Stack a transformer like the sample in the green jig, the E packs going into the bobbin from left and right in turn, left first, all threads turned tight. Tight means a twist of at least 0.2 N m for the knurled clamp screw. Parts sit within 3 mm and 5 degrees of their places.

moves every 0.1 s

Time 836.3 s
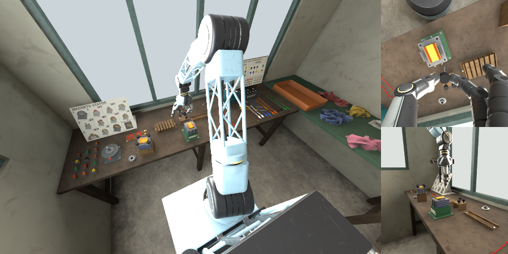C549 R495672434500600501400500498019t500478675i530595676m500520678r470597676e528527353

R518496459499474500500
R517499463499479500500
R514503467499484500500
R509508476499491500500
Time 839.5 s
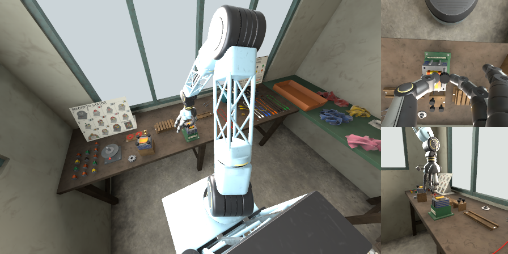C549 R501685414499600500407499464019t500478675i530595676m500520678r470597676e534524350

R500505499
R500506499
R500506500
R500506500
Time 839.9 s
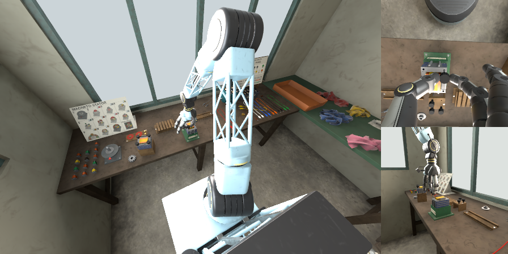C549 R501687414499600500407499464019t500478675i530595676m500520678r470597676e534525351

R500505500
R500505500
R500505500
R501506500
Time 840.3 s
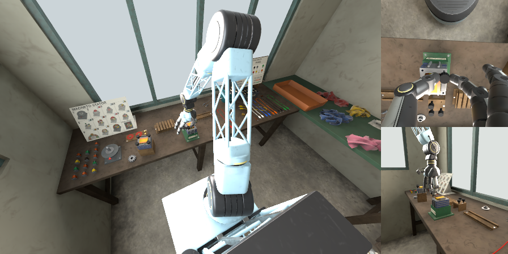C549 R501689414499600500407499464019t500478675i530595676m500520678r470597676e534526353

R501506500
R500506500
R500505500
R500505500
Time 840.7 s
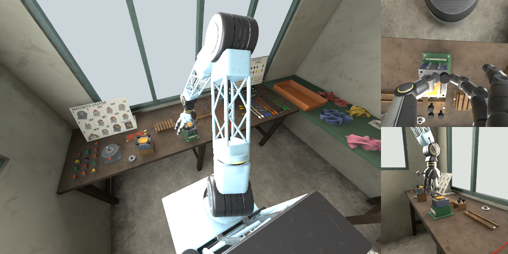C549 R501692414499600500407499464019t500478675i530595676m500520678r470597676e533528355

R500505500
R500504500
R500500500
hold
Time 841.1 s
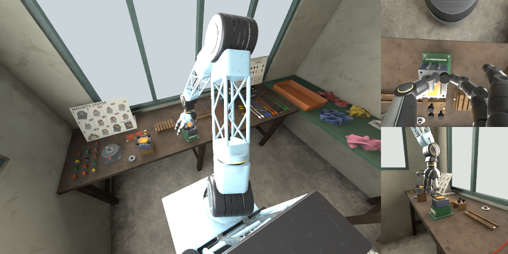C549 R501692414499600500407499464019t500478675i530595676m500520678r470597676e533528355

R500500500
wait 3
Rt500505498m500492497
Rt500501500m500499500
Rt500499500m500501500
Rt500499500
Rt500499500m500501500
Rt500499500
Rt500495500i500502499m500505500r500502499
Rt500492500i500515492m500507500r500515492
Rt500494500i500517491m500505500r500517490
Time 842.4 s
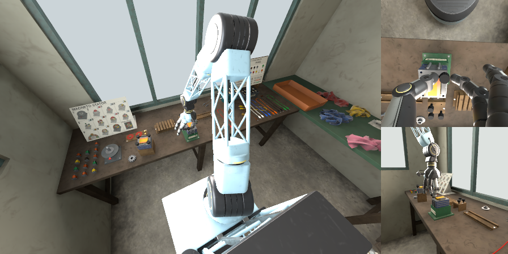C549 R501692414499600500407499464030t500473676i530599674m500525678r470600674e533528355

Rt500497500i500516490r500516490
Ri500515489r500510493
Ri500513490r500510492
Rr500508493
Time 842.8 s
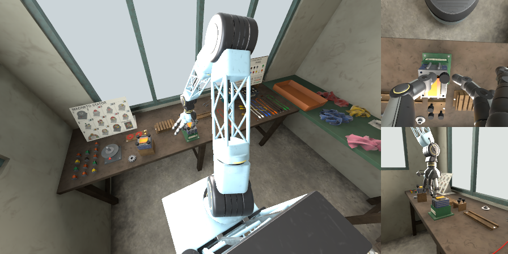C549 R501692414499600500407499464035t500470676i530617663m500528678r470617664e533528355

Ri500505496r500505496
Rr500505496
Ri500501499r500505496
R500499500r500503497
